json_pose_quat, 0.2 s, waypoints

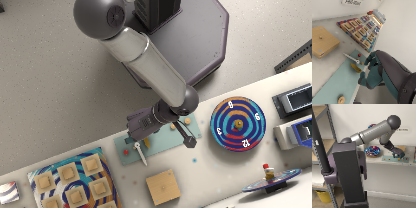R 331 -397 36, -1 -6 -100, -19 -98 6, 12, tips 17 28 106, 17 66 108, 6 44 74, -10 40 66, -21 39 60. Base. Camera 411 -420 1320, -10 8 -99, 61 79 1
{"arm": {"position": [0.331, -0.397, 0.036], "rotation": [0.031, 0.995, -0.096, -0.001], "gripper": 0.012, "thumb": [0.017, 0.028, 0.106], "index": [0.017, 0.066, 0.108], "middle": [0.006, 0.044, 0.074], "ring": [-0.010, 0.040, 0.066], "little": [-0.021, 0.039, 0.060]}, "base": [0.000, 0.000, 0.000]}

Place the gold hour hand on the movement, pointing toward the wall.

{"arm": {"position": [0.333, -0.398, 0.014], "rotation": [0.030, 0.995, -0.093, -0.002], "gripper": 0.013, "index": [0.017, 0.067, 0.107], "middle": [0.006, 0.044, 0.075]}}
